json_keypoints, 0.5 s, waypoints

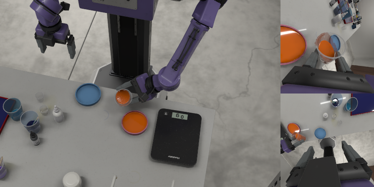R 533 -80 300, 0 0 -100, 0 -100 0, 94. L 513 139 70, 14 -79 -59, -55 -56 62, 53. Camera 1302 386 1359, -53 -12 -84, -23 97 1
{"right": {"points": [533.4, -80.0, 420.0, 533.3, -23.0, 299.9, 533.3, -137.0, 300.0]}, "left": {"points": [495.9, 234.2, 141.4, 493.0, 118.7, 92.5, 533.1, 159.8, 47.6]}}

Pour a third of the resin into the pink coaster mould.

{"right": {"points": [533.3, -80.3, 420.0, 533.2, -23.3, 300.0, 533.2, -137.3, 300.0]}, "left": {"points": [455.5, 129.4, 142.6, 451.6, 14.1, 94.1, 489.5, 53.9, 48.7]}}
